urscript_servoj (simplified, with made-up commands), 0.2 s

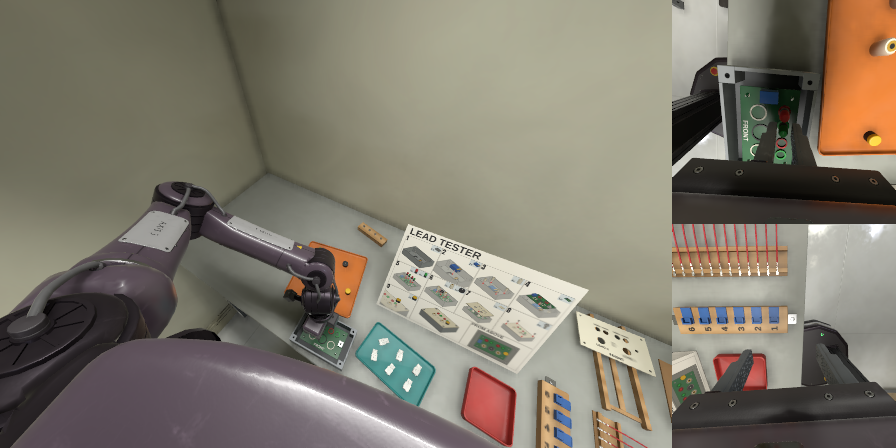R joints 66 130 -107 134 -52 -12 4, 134 -447 162, 0 0 -100, -99 12 0, 80. L joints 67 39 -111 114 -63 -31 65, 292 129 52, 0 0 -100, 99 -11 0, 18. Torso joints 830. Base. Head 20 50. Camera 125 25 756, 60 22 -77, 34 -94 0
right: servoj([1.1446, 2.2757, -1.8728, 2.3400, -0.9104, -0.2083, 0.0676])
right: rq_move(69)
left: servoj([1.1675, 0.6749, -1.9456, 1.9919, -1.1000, -0.5343, 1.1371])
left: rq_move(213)
set_torso([0.830])
set_base([0.000, 0.000, 0.0000])
set_head([0.3516, 0.8788])

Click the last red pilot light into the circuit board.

left: servoj([1.1824, 0.6790, -1.9351, 2.0198, -1.1311, -0.5361, 1.1675])
left: rq_move(188)
set_base([0.000, 0.000, 0.0001])
